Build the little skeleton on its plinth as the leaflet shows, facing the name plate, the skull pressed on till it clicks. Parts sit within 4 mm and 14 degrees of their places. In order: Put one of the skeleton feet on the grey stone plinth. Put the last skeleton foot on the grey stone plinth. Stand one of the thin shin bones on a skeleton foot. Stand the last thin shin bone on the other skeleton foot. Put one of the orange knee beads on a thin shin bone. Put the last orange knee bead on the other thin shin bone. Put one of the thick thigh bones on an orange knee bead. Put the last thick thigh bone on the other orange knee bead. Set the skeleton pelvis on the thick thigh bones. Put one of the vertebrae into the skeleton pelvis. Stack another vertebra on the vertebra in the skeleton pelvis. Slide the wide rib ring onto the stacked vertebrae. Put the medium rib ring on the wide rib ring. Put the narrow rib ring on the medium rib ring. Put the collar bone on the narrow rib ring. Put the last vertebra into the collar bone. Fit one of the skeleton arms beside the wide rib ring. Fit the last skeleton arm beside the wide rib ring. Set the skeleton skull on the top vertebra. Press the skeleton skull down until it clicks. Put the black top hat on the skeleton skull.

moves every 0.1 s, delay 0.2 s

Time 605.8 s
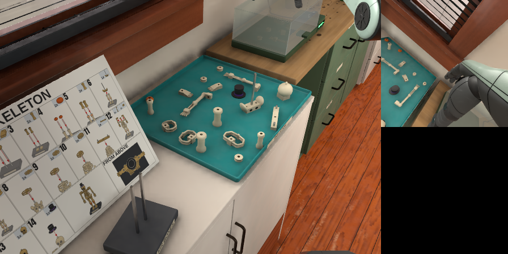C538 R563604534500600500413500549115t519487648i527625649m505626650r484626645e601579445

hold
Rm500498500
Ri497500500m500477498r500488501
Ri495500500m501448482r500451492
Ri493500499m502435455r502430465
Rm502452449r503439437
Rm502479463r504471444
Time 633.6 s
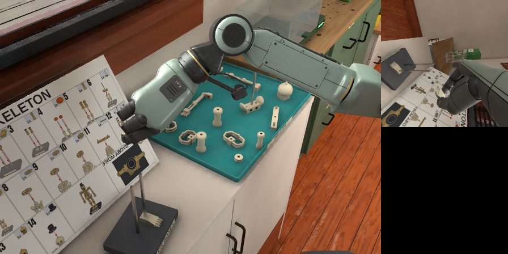C538 R470619391437572528458498409004t520541648i521573650m508554576r487552567e598598398

R493509469
R495509480
R497507489499499501500
R499504495
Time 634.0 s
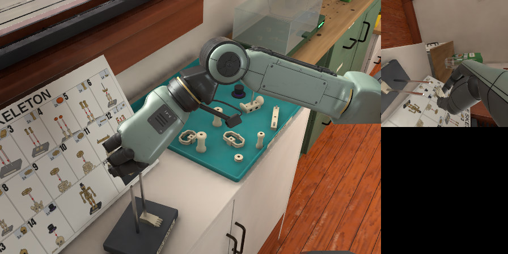C538 R467622376437573527459498409004t520541648i521573650m508554576r487552567e595598396

R500502499500499500500
hold
hold
R506500497
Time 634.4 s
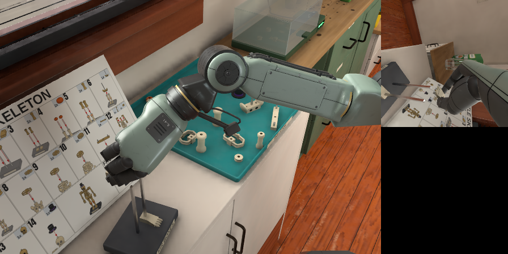C538 R466624375436572526460497408004t520541648i521573650m508554576r487552567e595598396

R513500494
R517502493499500500500
R517504493t502510497i501491497
R513503495
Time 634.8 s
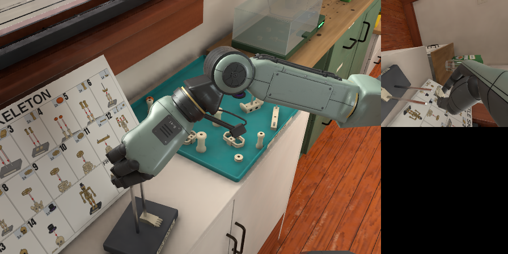C538 R471624373436573525460497408004t520541648i521573650m508554576r487552567e600598396

R507504497500501499500
R503504498
R501505499
R501505500
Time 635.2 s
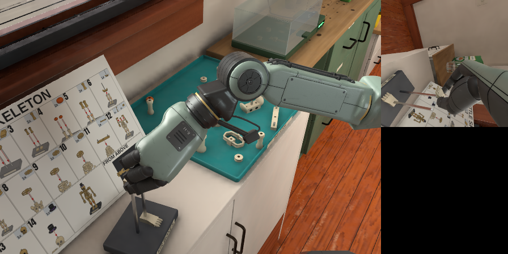C538 R475626371437573526459497409004t520541648i521573650m508554576r487552567e604599397

R501505501
R500504501
R499504500
hold
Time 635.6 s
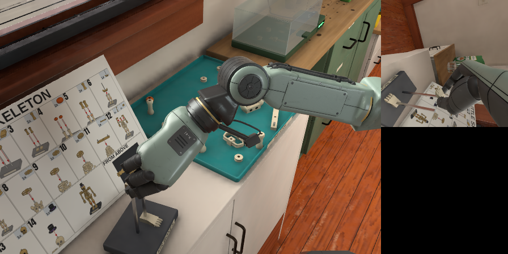C538 R475628371437573526459497409004t520541648i521574650m508554576r487552567e604599397

hold
hold
R501504500
R501509500
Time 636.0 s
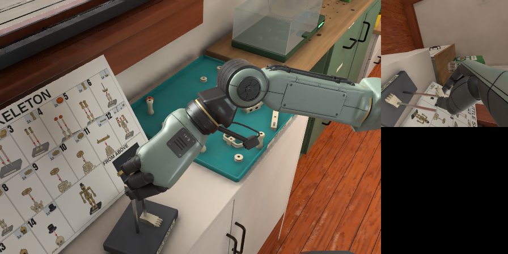C538 R475628371437573526459497409004t520541648i521573650m508554576r487552567e604599397

R500515500
R500518500
R500520500
R500521500
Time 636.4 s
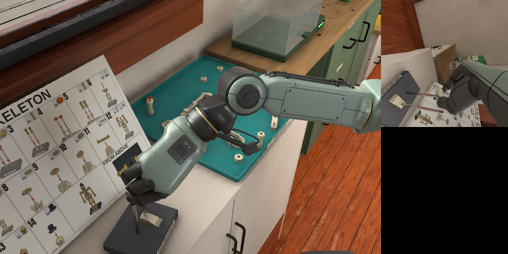C538 R475634371437573526459497409004t520541648i521574650m508554576r487552567e605599397

R500521500
R500520500
R500520500
R500520500
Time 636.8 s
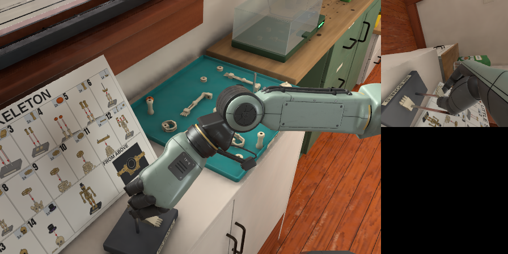C538 R475644371437573526459497409004t520541648i521573650m508554576r487552567e605599397

R501520500
R501520500
R500520500
R500518500
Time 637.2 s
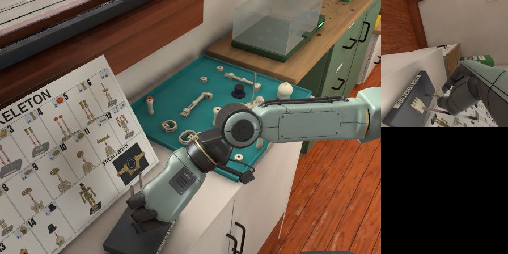C538 R475653371437573526459497409004t520541648i521574650m508554576r487552567e605599397

R500513500
R500508500
hold
R501501500
